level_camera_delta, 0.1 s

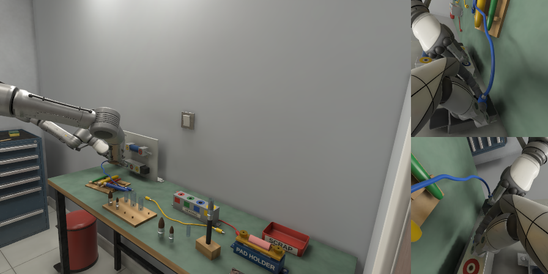R -456 504 1364, 38 78 49, -80 1 60, 0, tips 18 43 122, 20 56 123, 7 47 74, -11 44 66. L -560 507 1450, 36 75 55, -82 -3 58, 3, tips 17 -34 123, 20 -58 122, 7 -49 68, -11 -47 61. Base. Camera 567, 1 22 98, 100 -6 0

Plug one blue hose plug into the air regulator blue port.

R501501501500500500501t500501499i501498499m500500501r500500501 L502504507507499513497t505464482i505524481m500500500r500501500 B500500500
